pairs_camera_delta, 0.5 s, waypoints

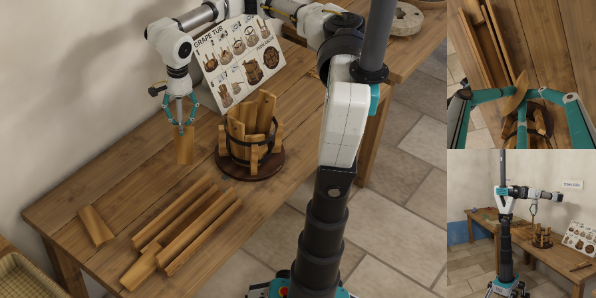R -126 -60 1719, 0 74 67, -5 -67 74, 7, tips 0 -15 199, 4 5 197, -6 5 197. Base. Camera 1459, 0 -70 -71

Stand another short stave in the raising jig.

position x=+67 y=-87 z=+40 rotation rx=-1.4 ry=-43.8 rz=-45.8 grip=-1 thumb thumb_x=-1 thumb_y=+22 thumb_z=-8 index index_x=-1 index_y=-14 index_z=-3 middle middle_x=+10 middle_y=-19 middle_z=-7
